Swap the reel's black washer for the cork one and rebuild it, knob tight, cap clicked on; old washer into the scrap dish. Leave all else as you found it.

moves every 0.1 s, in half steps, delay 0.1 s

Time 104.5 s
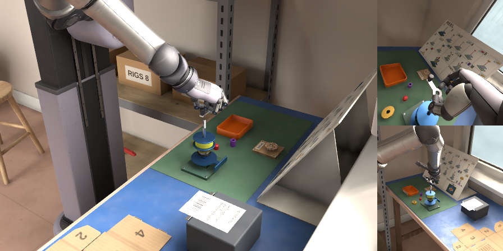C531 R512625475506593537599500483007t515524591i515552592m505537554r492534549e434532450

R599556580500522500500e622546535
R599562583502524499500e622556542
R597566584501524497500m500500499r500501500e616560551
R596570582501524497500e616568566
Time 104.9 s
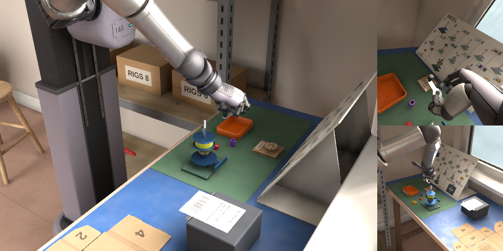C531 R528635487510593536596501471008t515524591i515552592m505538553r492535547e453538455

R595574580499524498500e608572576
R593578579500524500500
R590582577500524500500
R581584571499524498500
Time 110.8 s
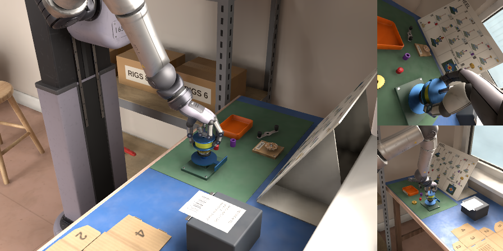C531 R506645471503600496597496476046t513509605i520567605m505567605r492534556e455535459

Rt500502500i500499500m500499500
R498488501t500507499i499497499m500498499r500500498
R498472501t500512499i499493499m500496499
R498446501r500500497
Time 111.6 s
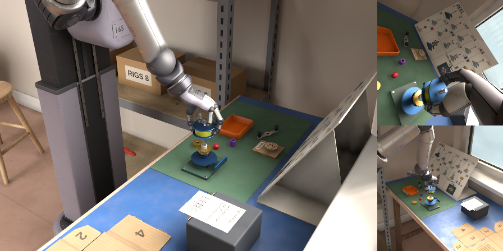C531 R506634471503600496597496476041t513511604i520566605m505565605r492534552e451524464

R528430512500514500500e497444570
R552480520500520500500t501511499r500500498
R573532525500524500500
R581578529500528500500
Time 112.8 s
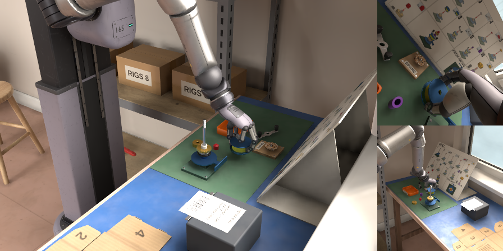C531 R531656480501600495580497440041t513511604i520565605m505564605r491536547e480546484

Rt500499500i500501500m500501500r501499501
Rt500498500i500501500m500502500
Rt500497500i500502500m500503500
Rt500496500i500504500m500504500
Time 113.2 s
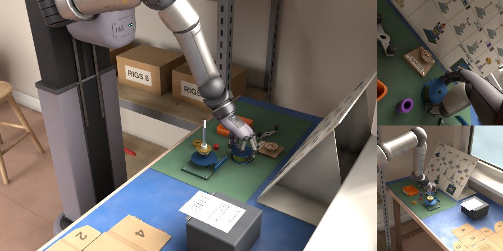C531 R532662480500600495578497438044t513509604i520567605m505566605r492535547e481553482

Rt500493500i500509500m500508500r500499502
Ri500507500r500499505
Rt500497500
R500496500r500500505
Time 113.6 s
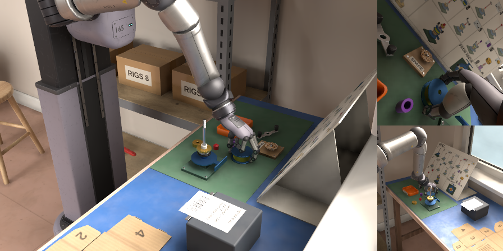C531 R532662480500600495578497438057t513504604i520574605m505573605r492534550e481553482

R500484500t500501500
R498470501
R499460503r499500501
R498458504
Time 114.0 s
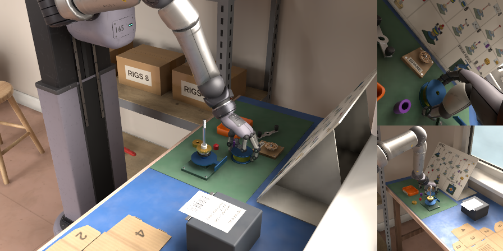C531 R532660480501600495578497437059t513503604i520575605m505575605r492534554e480551482

R499468503r500500501
hold
hold
hold
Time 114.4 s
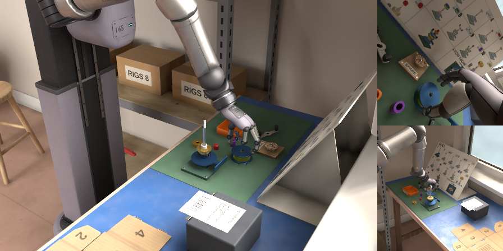C531 R532654480501600495578497438059t513503604i520575605m505575605r492534555e479546482

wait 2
Rt500498500i499503500m500495499
Rt500494500i496507500m499478491
Rt500489500i494511500m499467475
Rt500488499i494511498m500469465
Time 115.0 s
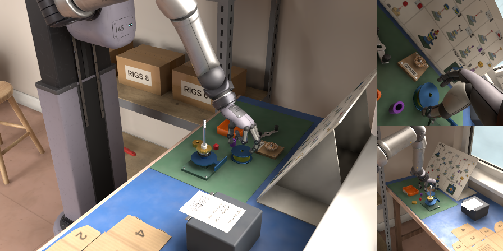C531 R532654480500600495578497438058t512502604i519578605m505568603r492534555e479546482

Rm501482470
Ri498503499m501494483
Rm501498493
Rm500500495
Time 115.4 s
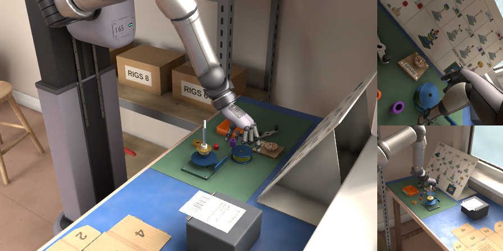C531 R532654480500600495578497438060t512490603i513589604m505537567r492534555e479546482

R497496499t500504501i499493501
R488484496504502495500t500509500i499485494
R480468492507502493500t500512495i500484490
R470458489512502492500t500513489i501488487
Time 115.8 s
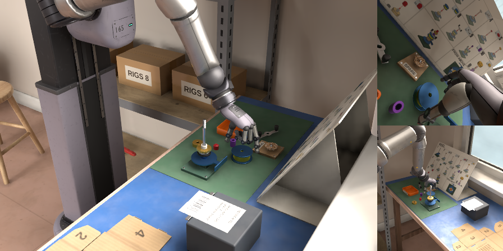C531 R532654480501600496578496437052t513494604i512581604m505537563r492534555e479545482

R466452490513502491500t500511487i501491492
R463450489515504490500t501510490i501490496
R463448489515504490500t501511495i501490499
R463448489515504490500t501511498i500495500
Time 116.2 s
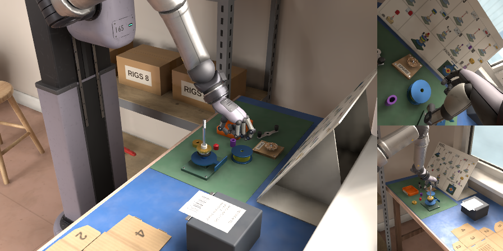C531 R527647478506600502577497436029t513509592i513566592m505537563r492534556e472539475

R463450489515502490500t501510500i501495500
R463450489514502488500t499499500i500499500
R462450487514504488500t500499499i501496498m500500498r500500498
R461452486515504490500t500499500i500498500m501500500r499500500
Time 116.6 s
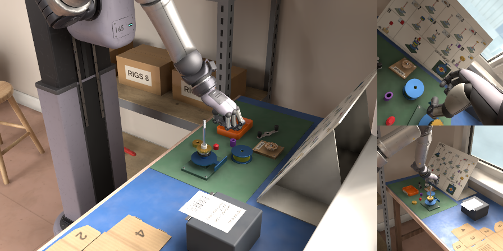C531 R521638476512599510575497434015t514520591i514559592m505537563r492534556e463533467

R461452486515504490500t501503500m500500501
R459454487513504491500t501504500m500500501r500500501
R459454487513504491500t500501500i500498500
R458456488513502491500t500503499i501496499m500500498r500500498
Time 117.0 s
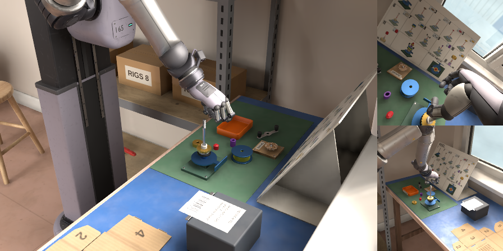C531 R515631474519597518574498432014t514520591i514557592m505537563r491534555e451528460

R458464488515502490500t500500499i500499500m500500499r500499500
R463484489512502492500t500501500i500502500m500500501r500500501
R473512492510502493500m500500501r500500501
R485552496
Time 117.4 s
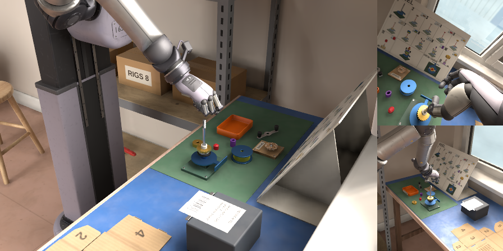C531 R508625472524594525572500431012t514522590i515555591m505537562r491533555e438526455

R494584499
R498606501
R499610503
R499598503e525596473
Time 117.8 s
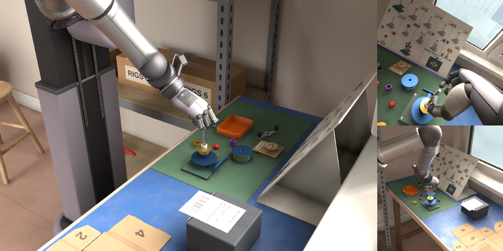C531 R506636471526593527572500431012t514522590i514557591m505537562r491534555e439538448

R499578503e520580484
R498548501
Rt500505500i500495500
hold
